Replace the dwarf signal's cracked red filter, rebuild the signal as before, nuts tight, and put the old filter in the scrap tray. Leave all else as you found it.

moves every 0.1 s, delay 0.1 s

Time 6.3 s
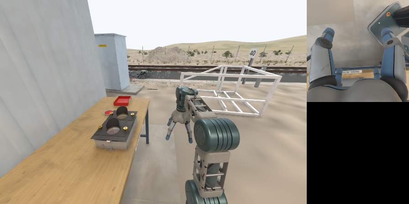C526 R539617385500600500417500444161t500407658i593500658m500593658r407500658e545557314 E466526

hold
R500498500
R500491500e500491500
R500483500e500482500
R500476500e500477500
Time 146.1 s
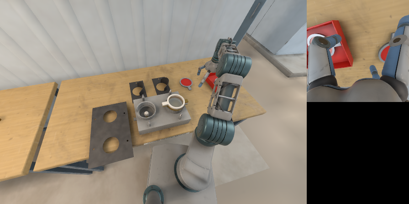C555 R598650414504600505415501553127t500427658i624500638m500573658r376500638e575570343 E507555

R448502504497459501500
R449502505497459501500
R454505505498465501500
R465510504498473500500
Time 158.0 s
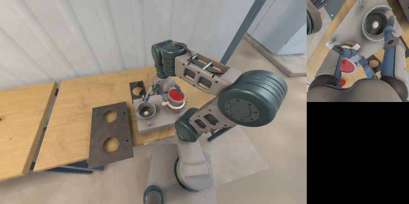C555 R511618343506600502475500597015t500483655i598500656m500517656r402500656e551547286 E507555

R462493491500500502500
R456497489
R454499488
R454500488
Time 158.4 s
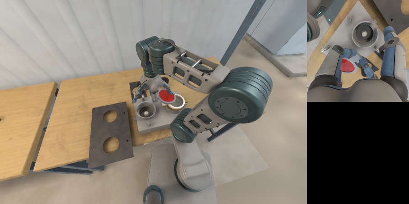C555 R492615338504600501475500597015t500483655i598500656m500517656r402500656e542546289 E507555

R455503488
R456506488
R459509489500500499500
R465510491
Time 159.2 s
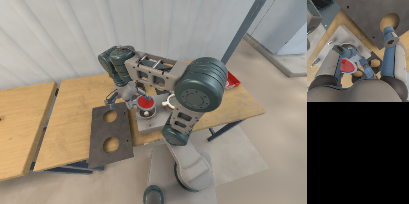C555 R468620332505600501476500597015t500483655i598500656m500517656r403500656e525545293 E507555

hold
R501508500
R501517500
R500521500500499500500
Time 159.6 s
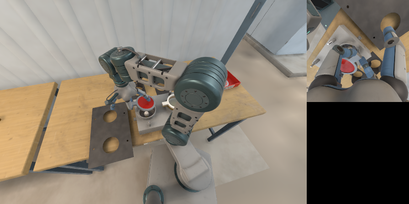C555 R468623332505600501476500597015t500483655i598500656m500517656r402500656e525545294 E507555

R499520500
R500520500
R500520500
R500517500
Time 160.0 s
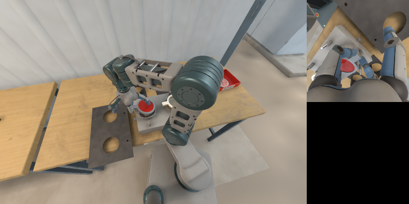C555 R468632332505600501475500597015t500483655i598500656m500517656r402500656e523545295 E507555

R500514500t500531479m500454457
R501512500
R502510500
R502509500
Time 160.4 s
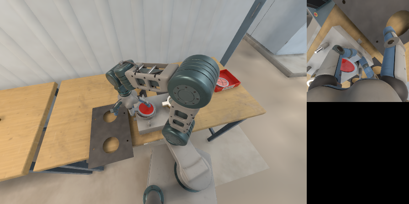C555 R468638332505600501475500597015t500483655i598500656m500517656r402500656e522545296 E507555

R502508500
R503509500
R503509500
R503510500501500498500
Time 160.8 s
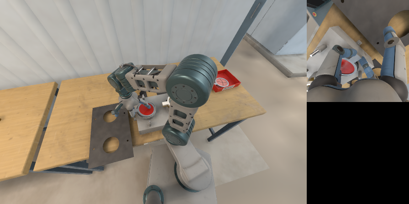C555 R468641332505600501474500597015t500483655i598500656m500517656r402500656e521545297 E507555

R502511500501500497500
R502511500501500496500
R502511501501500496500
R502512500501500497500
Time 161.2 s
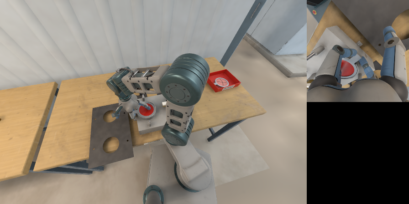C555 R468646332510600503474500597015t500483655i598500656m500517656r402500655e516546298 E507555

R501512500501500497500
R502507501
R502503501
hold
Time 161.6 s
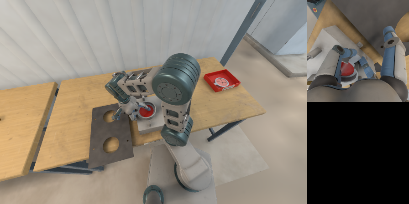C555 R467649332512599504474499596015t500483655i598500656m500517656r402500655e513546299 E507555

hold
R500500500
hold
hold
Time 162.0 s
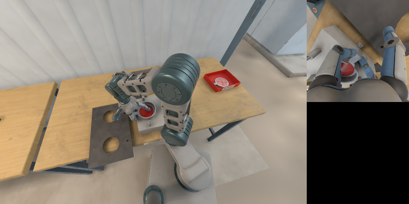C555 R467650332512599504474499597015t500483655i598500656m500517656r402500655e512546299 E507555

hold
Rt500527483m500458465
R501499500t500512494m500480488
R502499501t500499500m500501500
Rt500497500m500503500
Rt500496500m500504500
Rt500491500i511500494m500509500r489500494
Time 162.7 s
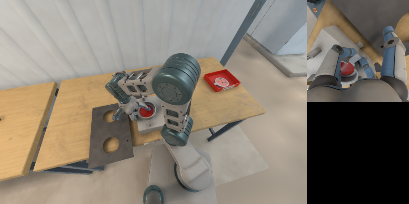C555 R468649332512599504474499597022t500480656i598500656m500520656r402500655e512546299 E507555

Rt500490501i515500491m500509501r482500490
Rt500493501i515500491r482500489
Rt500497501i514500490r485500489
Ri511500492r491500493
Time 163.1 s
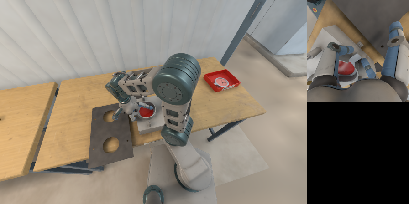C555 R468649332512599504474499597039t500471657i613500647m500528657r384500645e513546299 E507555

Ri510500492r494500494
Rr496500496
R500499500r497500497
R501487500i502500498
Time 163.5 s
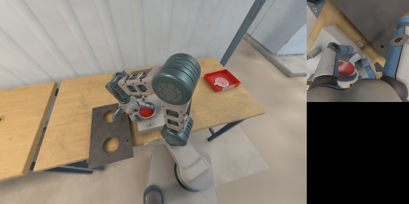C555 R468649332512599504474499597040t500470657i623500639m500529657r377500639e513546299 E507555

R501472500
R506467501
R512469503
R523476506499501500500
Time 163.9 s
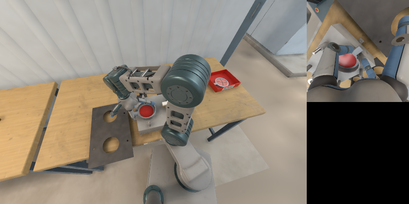C555 R470637333512599504474499597040t500470657i624500638m500529657r376500638e520545296 E507555

R534482508499501501500
R543487511
R547488512
R548490512500500500500
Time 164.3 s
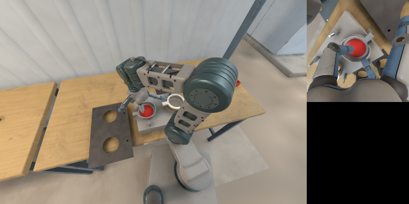C555 R487630337510599503475499597040t500470657i624500638m500529657r376500638e534545292 E507555

R548490512
R549490512500501501500
R547490512
R541495510
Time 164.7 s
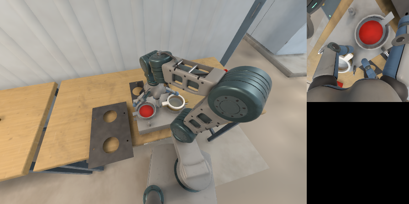C555 R507626342508600503475499597040t500470657i624500638m500529657r376500638e548547287 E507555

R531502508
R517504505
R506502502500500500500
hold
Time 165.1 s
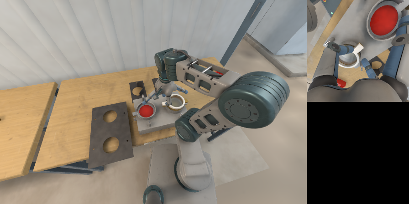C555 R516627344508600503475499597040t500470657i624500638m500529657r376500638e551547285 E507555

hold
R499509499499501500500
R498517498
R499520498
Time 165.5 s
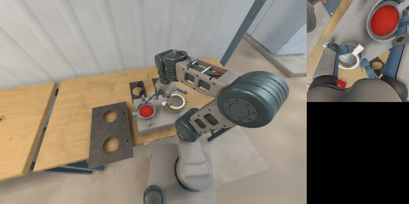C555 R516629344508600502476500597040t500470657i624500638m500529657r376500638e551547285 E507555

R500518499
R500514500
R500510500
R500505500
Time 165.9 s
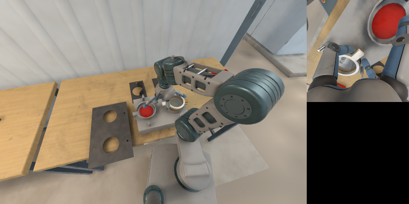C555 R516637343508600502476500597040t500470657i624500638m500529657r376500638e549546287 E507555

hold
hold
Rt500505500m500495500
Rt500511500m500489500
Rt500511500
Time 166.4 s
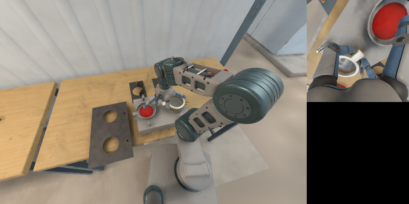C555 R516637344508600502476500597031t500475657i624500638m500525657r376500638e549546287 E507555

Rt500501499m500498499
Rt500507497i497500503m500488495r502500501
Rt500514493i495500504m500478488r505500504
Rt500519491i493500506m500472484r507500506
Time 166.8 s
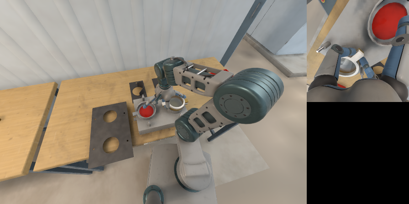C555 R516637344508600502476500597018t500481656i623500639m500518656r377500639e549546287 E507555

Ri493500505r507500505
Ri493500505r507500505
Ri493500505r507500505
Ri493500505r507500505
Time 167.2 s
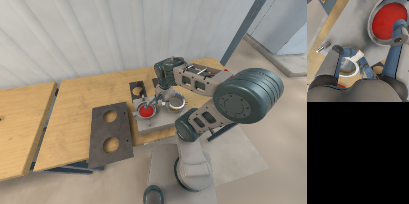C555 R516637344508600502476500597016t500482656i615500645m500517656r386500646e549546287 E507555

R500499500i493500505r507500505
R500495500i493500504r507500504
R500490500i493500504r507500504
R500486500i492500504r508500504
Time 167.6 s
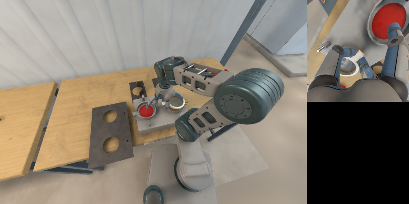C555 R515635344508600502476500597016t500482656i605500651m500517655r395500651e549547286 E507555

R500483500
R500481500i495500503r506500503
R500482499
R500489499
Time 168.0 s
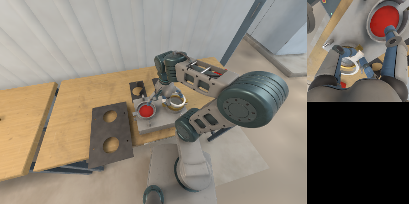C555 R515627343508600502476500597016t500482656i599500655m500517655r401500655e551547285 E507555

R500496500
hold
hold
R482500496
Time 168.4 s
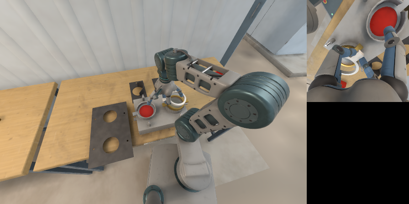C555 R515626343508600502476500597016t500482656i599500655m500517655r402500655e551547285 E507555

R463499491500500501500
R454499489499500502500
R455499489499500503500
R457499489499500503500
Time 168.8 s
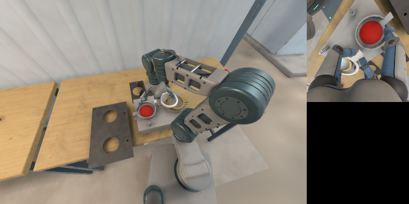C555 R501626340507600501476500597016t500482656i598500655m500517655r402500655e546547287 E508555

R455499489
R455501489500500503500
R457503490500500503500
R461506490499499503500
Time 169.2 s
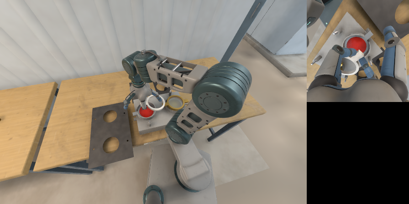C555 R482626335503600501476500597016t500482656i598500655m500517655r402500655e536545290 E508555

R466509492
R481507495500500502500
R494502499
R501499500500500501500
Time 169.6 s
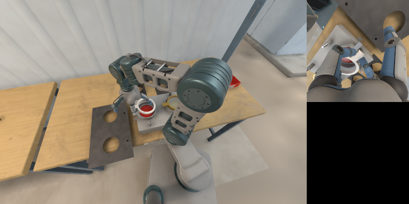C555 R470629332501600500476500597016t500482656i598500655m500517655r402500655e527545293 E508555

hold
R500501500
R500509500
R499518500
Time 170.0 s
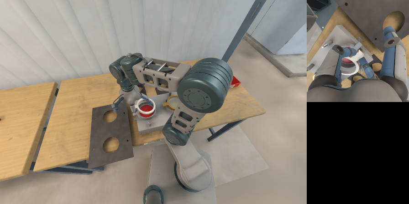C555 R470631332500600500476500597016t500482656i598500655m500517655r402500655e527545293 E507555

R499519500
R500515500
R502513500
R503512501
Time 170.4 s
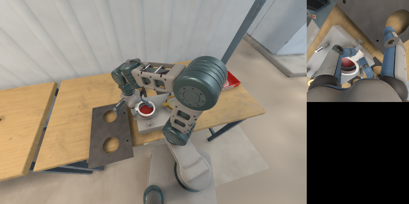C555 R470638332500600500476500597016t500482656i598500655m500517655r402500655e525545295 E507555

R502510501
R502509501
R502509500500500499500
R501510500500500498500
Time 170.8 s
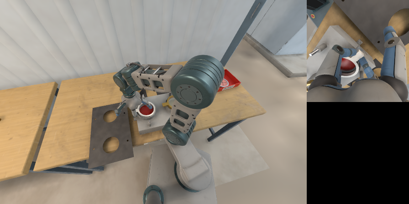C555 R470642332501600500475500597016t500482656i598500655m500517655r402500655e523545296 E507555

R501511500501500498500
R501511500501500498500
R501507500
hold
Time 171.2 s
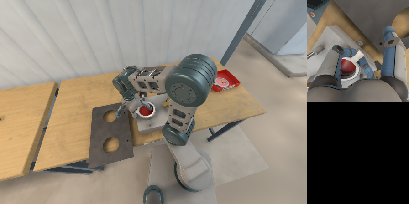C555 R470646332503600501475500597016t500482656i598500655m500517655r402500655e520545297 E507555

hold
R500500500
hold
hold
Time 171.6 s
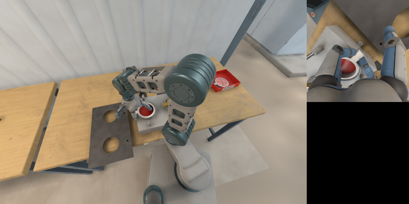C555 R469646332503600501475500597016t500482656i598500655m500517656r402500655e520545297 E507555

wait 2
Rt500511494i499500500m500483491
R501500501t500503499i499500500m500496498
R502500501t500498500i501500500m500502500
Rt500496500i501500500m500503500
Rt500493500i504500498m500507500r497500498
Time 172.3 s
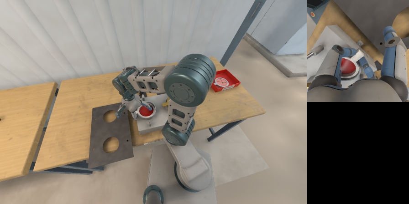C555 R470646333503600501475500597020t500480656i598500655m500519656r402500655e520545297 E507555

Rt500491501i514500492m500510501r487500493
Ri519500488m500508501r485500491
Ri517500489m500505501r481500488
Ri513500490r485500489
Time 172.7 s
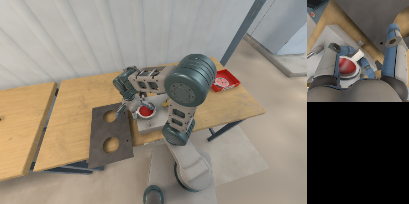C555 R470646333503600501475500597036t500472657i609500650m500527657r393500650e520545297 E507555

Ri508500493r489500491
Ri505500495r494500495
Ri503500497r496500497
R501496500
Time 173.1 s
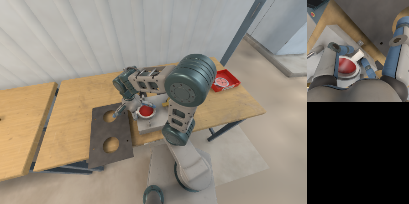C555 R470646333503600501475500597039t500471657i622500640m500529657r378500640e520545297 E507555

R502482501
R507470502
R517470504500500499500
R528477506
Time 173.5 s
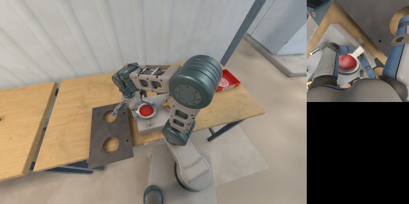C555 R472638333503600501475500597039t500471657i624500638m500529657r376500638e526545294 E507555

R539485510
R548490512500500499500
R552492513500500498500
R552492512
